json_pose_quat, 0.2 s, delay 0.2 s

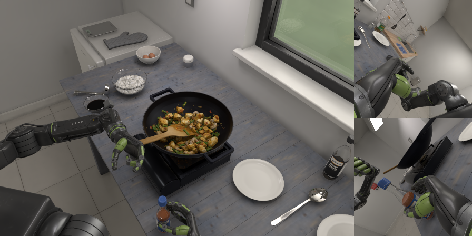R 279 -344 84, 17 98 0, 98 -17 0, 58, tips 15 10 125, 21 83 125, 4 84 125, -12 84 122, -27 83 111. L 284 -231 314, -100 -9 0, -9 100 1, 28, tips 15 -17 125, 15 -77 125, 6 -44 74, -10 -40 66, -22 -39 60. Camera -163 -491 984, 70 16 -69, 22 -98 -1
{"right": {"position": [0.279, -0.344, 0.084], "rotation": [0.455, -0.543, -0.454, -0.540], "gripper": 0.058, "thumb": [0.015, 0.010, 0.125], "index": [0.021, 0.083, 0.125], "middle": [0.004, 0.084, 0.125], "ring": [-0.012, 0.084, 0.122], "little": [-0.027, 0.083, 0.111]}, "left": {"position": [0.284, -0.231, 0.314], "rotation": [0.706, 0.035, -0.706, 0.029], "gripper": 0.028, "thumb": [0.015, -0.017, 0.125], "index": [0.015, -0.077, 0.125], "middle": [0.006, -0.044, 0.074], "ring": [-0.010, -0.040, 0.066], "little": [-0.022, -0.039, 0.060]}}

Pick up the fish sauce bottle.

{"right": {"position": [0.274, -0.345, 0.085], "gripper": 0.053, "index": [0.021, 0.076, 0.125], "middle": [0.004, 0.076, 0.125], "ring": [-0.012, 0.076, 0.122], "little": [-0.027, 0.085, 0.109]}, "left": {"rotation": [0.707, 0.035, -0.706, 0.029], "gripper": 0.027, "thumb": [0.015, -0.018, 0.124], "index": [0.014, -0.076, 0.126], "little": [-0.020, -0.039, 0.060]}}
